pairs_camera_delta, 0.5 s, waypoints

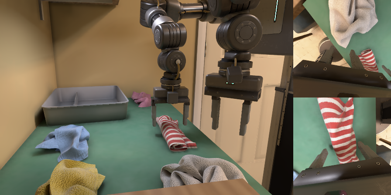R 80 84 733, 0 97 24, 100 -2 9, 96. L 191 68 496, 0 97 24, -82 -13 55, 51. Base. Camera 301, 0 -97 -24

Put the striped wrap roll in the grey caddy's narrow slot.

R: position x=+0 y=+26 z=+6 | L: position x=+0 y=+1 z=+0 rotation rx=+0.0 ry=+0.0 rz=-0.1 | base forward=+0 left=+0 turn_left=+0.0
